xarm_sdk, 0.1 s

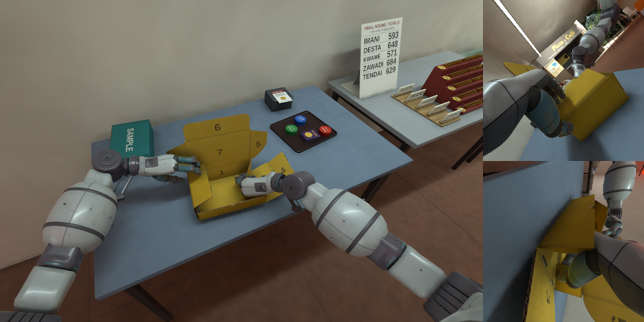R 692 -138 27, 83 6 -56, -9 100 -2, 0, tips 21 47 153, 26 67 154, 7 62 152. L 691 84 99, 22 -58 -78, 10 81 -58, 61, tips 21 -19 153, 30 -103 154, 6 -97 154. Base. Head -10 47. Camera 129 -14 750, 67 -12 -73, -17 -98 0
right.set_servo_cartesian([692.5, -138.1, 26.6, -177.9, 56.2, -173.2])
right.set_gripper_position(0)
right.move_thumb(20.8, 47.1, 152.5)
right.move_index(25.8, 67.4, 154.1)
right.move_middle(6.6, 62.5, 152.2)
left.set_servo_cartesian([691.1, 84.0, 99.4, -143.5, 13.5, -176.9])
left.set_gripper_position(435)
left.move_thumb(21.1, -19.1, 153.1)
left.move_index(29.8, -103.3, 154.2)
left.move_middle(5.9, -97.3, 154.3)
base.move(0.0, 0.0, 0.0)
head.move(-10.0, 47.0)

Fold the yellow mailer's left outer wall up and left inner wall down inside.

right.set_servo_cartesian([692.0, -135.8, 19.3, -178.0, 56.7, -173.4])
right.move_thumb(26.3, 82.7, 136.2)
right.move_index(28.7, 46.1, 144.9)
right.move_middle(6.9, 54.1, 147.6)
left.set_servo_cartesian([692.3, 69.1, 94.8, -147.8, 15.5, -176.8])
left.move_thumb(21.1, -17.1, 153.1)
left.move_index(29.7, -98.8, 154.2)
left.move_middle(5.8, -99.2, 154.3)
base.move(0.0, -0.1, 0.0)
